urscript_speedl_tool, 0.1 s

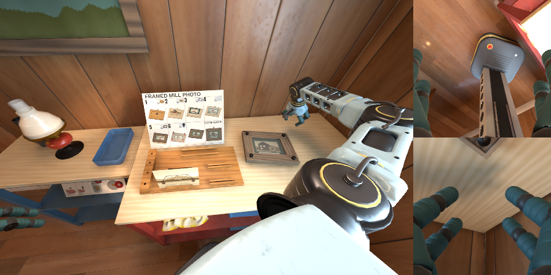R 468 467 580, 37 90 22, -58 4 82, 45, tips 19 -30 131, 19 30 131, -19 30 131, -19 -30 131. L -426 351 29, 0 100 0, 58 0 82, 112, tips 19 66 131, 19 -66 131, -19 -66 131, -19 66 131. Base. Head -36 46. Camera 618, 0 73 69, 100 0 0

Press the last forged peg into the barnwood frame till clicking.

halt
